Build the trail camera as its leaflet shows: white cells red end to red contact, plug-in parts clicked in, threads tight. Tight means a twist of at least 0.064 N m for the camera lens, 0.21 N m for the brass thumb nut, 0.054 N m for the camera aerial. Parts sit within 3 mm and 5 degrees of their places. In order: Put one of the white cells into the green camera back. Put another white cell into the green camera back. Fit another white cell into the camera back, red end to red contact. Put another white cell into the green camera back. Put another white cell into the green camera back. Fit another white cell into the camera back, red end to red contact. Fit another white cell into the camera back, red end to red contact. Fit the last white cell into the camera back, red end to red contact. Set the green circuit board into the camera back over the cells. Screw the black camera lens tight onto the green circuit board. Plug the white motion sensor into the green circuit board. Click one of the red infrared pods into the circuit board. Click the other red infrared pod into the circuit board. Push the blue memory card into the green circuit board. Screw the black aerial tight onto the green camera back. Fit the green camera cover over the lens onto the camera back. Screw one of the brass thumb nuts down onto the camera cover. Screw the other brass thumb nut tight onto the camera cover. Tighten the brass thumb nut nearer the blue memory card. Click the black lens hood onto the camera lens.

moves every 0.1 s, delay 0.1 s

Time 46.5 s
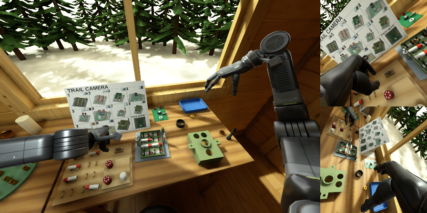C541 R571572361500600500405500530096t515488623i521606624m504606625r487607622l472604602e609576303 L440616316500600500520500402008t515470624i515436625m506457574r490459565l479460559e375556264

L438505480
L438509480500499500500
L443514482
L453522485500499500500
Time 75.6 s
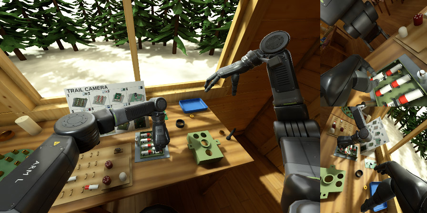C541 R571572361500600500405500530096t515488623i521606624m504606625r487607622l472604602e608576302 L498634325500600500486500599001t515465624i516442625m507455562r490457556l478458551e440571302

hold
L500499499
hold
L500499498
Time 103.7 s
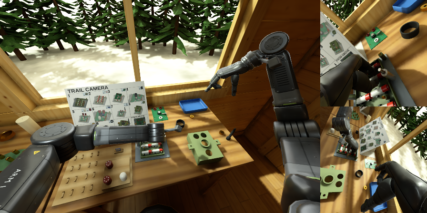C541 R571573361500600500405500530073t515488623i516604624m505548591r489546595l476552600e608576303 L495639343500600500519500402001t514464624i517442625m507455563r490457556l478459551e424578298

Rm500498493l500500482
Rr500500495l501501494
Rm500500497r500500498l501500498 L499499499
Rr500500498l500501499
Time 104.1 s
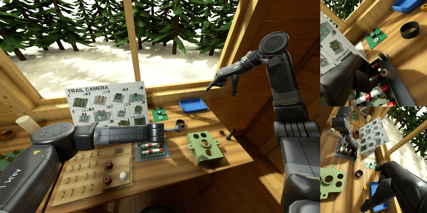C541 R571573361500600500405500530072t515488623i515606624m506543575r490540569l478539561e608576303 L495639343500600500519500402001t514464624i517442625m507455563r490457556l478459551e424578298

Rr500500498
hold
Rr500501499
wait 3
R495502501500501500500t500503501i500498501 L499500499500501500500t503482493i502517493
R489506504500502500500t500508502i500492502e501500499 L499501498t501494498i500506498
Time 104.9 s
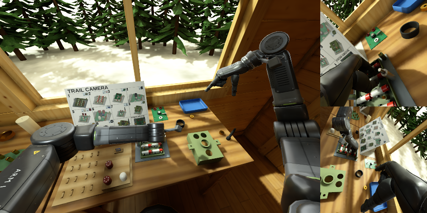C541 R571573361500600500405500530072t515488623i515606624m506544574r490540566l478539560e608576303 L495639343500600500519500402001t514464624i517442625m507455563r490457556l478459551e424578298

R481513508500503500500t500511501i500488501e501501499 Lt500501500i500499500
R474518512500505500500t500512500i500489500 L499500498t500501500
R466525516500508500500t500510500i500493499 L499495499t500502500i500499500
R460528520501510500500t500511500i500492500 L498487499t500502500i500499500
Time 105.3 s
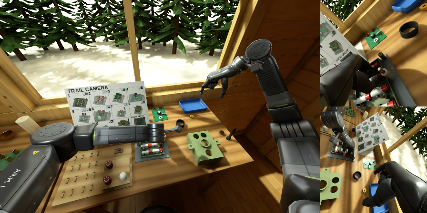C541 R562580366500600500407500536051t515501624i515591626m506544574r490540566l478539560e607577303 L495639342500600500518500402003t514466624i517440625m507455563r490457556l478459551e423578298

R456531522501512500500t500512500i500488500 L494475498500502500500t500502500
R454533522500513500500t500511500i500489500 L488466496500506500500t501502500m500501503r500501502l500501501
R453533522500513500500t500510500i500490500 L474462493500510500500i499499500m500501506r500503504l500501503e465475492
R454533523501514500500t500510499i500489499m500500499r500500499l501500499e469520511 L459464490500514500500i499499500m500501504r500502506l501503504e450474483
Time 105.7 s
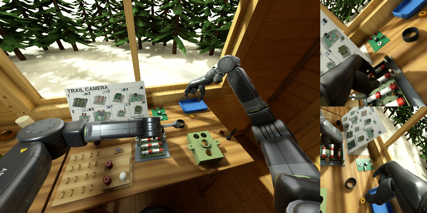C541 R544594375500600499414500552031t515515625i515578626m506544574r490540566l478539560e599584307 L492628341500600500513500401006t514468624i517439625m507456565r490458557l478459552e419574297

R453534523501514500500t500498500i500498500m501500500r500500499l501500500 L447468488500517500500m500500506r500501505l501501505e440476472
R453534523501514500500t500501500i499500500m500500501r500499500 L442475487499519500500m499500505r500500504e437482462
R454533523501514500500m500500501r500500501 L440479487500520500500m499500505l500500502e439485453
R455534523501514500500 L440482486500520499500r500500502l500500502e443487446
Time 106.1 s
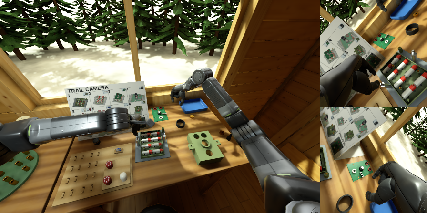C541 R525608386500600499427500568025t515519625i515574626m506543575r490540566l479539560e585591312 L470616337499600500487500401006t514469624i516438625m506457572r490460564l479461557e396564287

R456534523501513500500 L440484486500521500500m500500502r500500502
R458535522501512500500 L439485486499521500500l501500502
R465533518501510500500 L440485486499521500500
R473531514501508500500 L440484487500520500500
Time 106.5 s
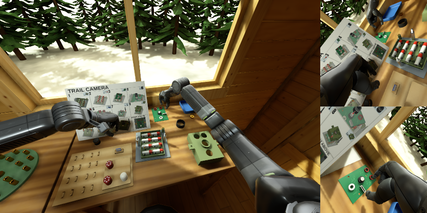C541 R507624396500600499440500580023t515520624i515574626m506543575r490540567l479539560e569595316 L444610332500600499458499409006t514469624i516438625m506457574r490460566l479461559e374559263

R484527509501505500500 L441484487500519500500
R493522504501503500500 L442485487500519500500
R499513501 L448487488500517501500
L456489489500513501500
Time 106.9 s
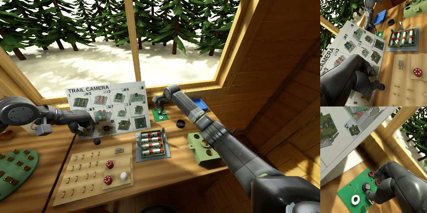C541 R501635399500600500445500584023t515520624i515574626m506543575r490540567l479539560e560597317 L419604327500600500435500424006t514469624i516438625m506457574r490460566l479461560e366558243

L467493491500510500500
L477497494500507500500e498497491
L489500497
L497499499
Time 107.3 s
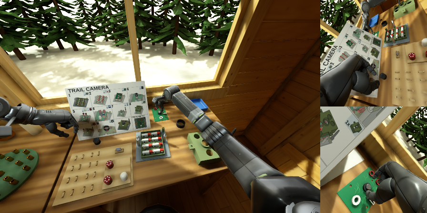C541 R501635399500600500446500584023t515520624i515574626m506543575r490540567l479539560e559598317 L406601324501600500427501432006t514469624i516438625m506457574r490460566l479461560e365558236

hold
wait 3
R502500499 L502499499
R503500500 L503499499
hold
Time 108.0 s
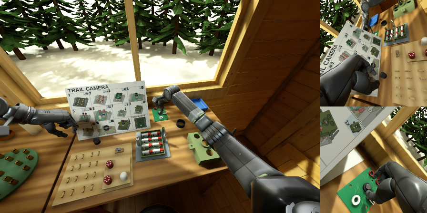C541 R501635399500600500446500584023t515520624i515574626m506543575r490540567l479539560e559598316 L405601324500600500426500433006t514469624i516438625m506457574r490460566l479461560e364557235

hold
hold
R502505499
R502512499
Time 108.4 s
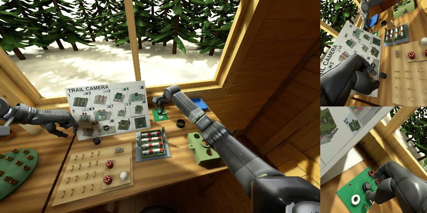C541 R501635400500600500446500584023t515520624i515574626m506543575r490540567l479539560e560598316 L406601324500600500426500433006t514469624i516438625m506457574r490460566l479461560e364557235

R502516499499500500500
R502513499
R501507499
hold
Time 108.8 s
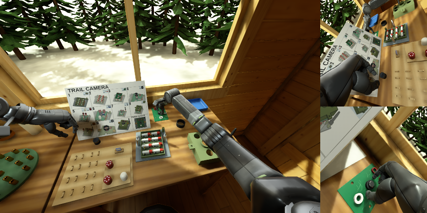C541 R502641399500600499446501584023t515520624i515574626m506543575r490540567l479539560e559599315 L406601324500600500426500433006t514469624i516438625m506457574r490460566l479461560e364557235

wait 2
Rt499505500i500494500
hold
Rt500505500i501494500
Rt500505500i500494500
